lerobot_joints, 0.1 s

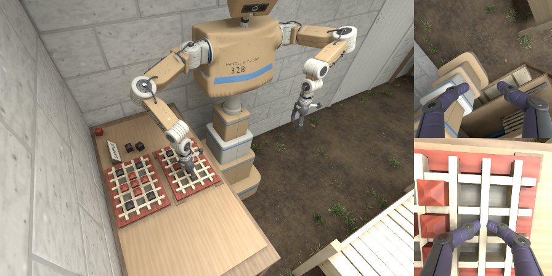R joints 82 67 -114 96 -53 0 116, 326 -430 843, 3 14 -99, 100 2 3, 6, tips 0 -11 145, 0 12 146. L joints 105 14 -112 103 -69 10 -31, 367 143 977, 0 0 -100, 88 -47 0, 45, tips 0 31 146, 0 -31 146. Torso joints 572. Base. Camera 874 -635 1718, -61 32 -73, 45 89 1
{"right_j1.pos": 81.7, "right_j2.pos": 66.8, "right_j3.pos": -113.6, "right_j4.pos": 96.2, "right_j5.pos": -53.4, "right_j6.pos": -0.4, "right_j7.pos": 116.4, "right_grip.pos": 5, "right_thumb_x.pos": 0.0, "right_thumb_y.pos": -10.6, "right_thumb_z.pos": 145.5, "right_index_x.pos": 0.0, "right_index_y.pos": 11.7, "right_index_z.pos": 146.0, "left_j1.pos": 105.2, "left_j2.pos": 14.3, "left_j3.pos": -112.2, "left_j4.pos": 102.8, "left_j5.pos": -69.1, "left_j6.pos": 9.8, "left_j7.pos": -30.8, "left_grip.pos": 36, "left_thumb_x.pos": 0.0, "left_thumb_y.pos": 31.4, "left_thumb_z.pos": 145.7, "left_index_x.pos": 0.0, "left_index_y.pos": -30.7, "left_index_z.pos": 146.4, "t1.pos": 572.0, "forward.pos": 0.0, "left.pos": 0.0, "turn_left.pos": 0.0}

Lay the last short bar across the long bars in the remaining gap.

{"right_j1.pos": 81.7, "right_j2.pos": 66.8, "right_j3.pos": -113.6, "right_j4.pos": 96.3, "right_j5.pos": -53.4, "right_j6.pos": -0.4, "right_j7.pos": 116.4, "right_grip.pos": 0, "right_thumb_x.pos": 0.0, "right_thumb_y.pos": -6.6, "right_thumb_z.pos": 143.5, "right_index_x.pos": 0.0, "right_index_y.pos": 3.7, "right_index_z.pos": 142.5, "left_j1.pos": 105.2, "left_j2.pos": 14.3, "left_j3.pos": -112.2, "left_j4.pos": 102.8, "left_j5.pos": -69.1, "left_j6.pos": 9.8, "left_j7.pos": -30.7, "left_grip.pos": 36, "left_thumb_x.pos": 0.0, "left_thumb_y.pos": 31.5, "left_thumb_z.pos": 145.8, "left_index_x.pos": 0.0, "left_index_y.pos": -30.9, "left_index_z.pos": 146.1, "t1.pos": 572.0, "forward.pos": -0.1, "left.pos": -0.1, "turn_left.pos": 0.0}
